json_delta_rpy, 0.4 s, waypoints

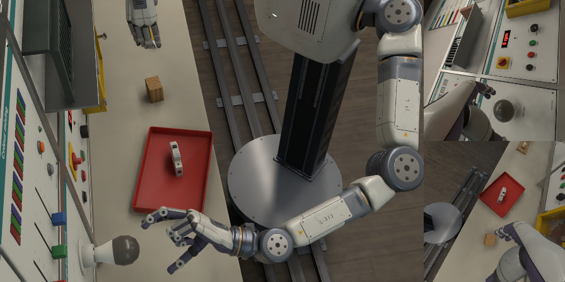R 291 -326 249, -43 -19 -88, 67 59 -45, 96, tips 15 -12 123, 21 106 124, 4 106 125, -13 107 122, -28 104 102. L 767 105 242, 85 -46 -25, 20 72 -66, 92, tips 15 7 124, 24 -101 125, 6 -100 125, -10 -40 66, -22 -39 60. Base. Camera 1072 468 1225, -47 -36 -81, -61 79 0

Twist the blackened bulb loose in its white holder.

{"right": {"position": {"x": -0.3, "y": -0.5, "z": -0.1}}, "left": {"position": {"x": 9.1, "y": -8.1, "z": 4.5}, "grip": 0.86, "thumb": {"thumb_x": 0.0, "thumb_y": -5.0, "thumb_z": 0.0}, "index": {"index_x": 0.0, "index_y": 5.0, "index_z": 0.0}, "middle": {"middle_x": 0.0, "middle_y": 5.0, "middle_z": 0.0}, "ring": {"ring_x": -0.1, "ring_y": -0.2, "ring_z": 0.0}, "little": {"little_x": 0.7, "little_y": 0.0, "little_z": 0.7}}, "base": {"forward": 0.1, "left": 0.1, "turn_left": 0.0}}
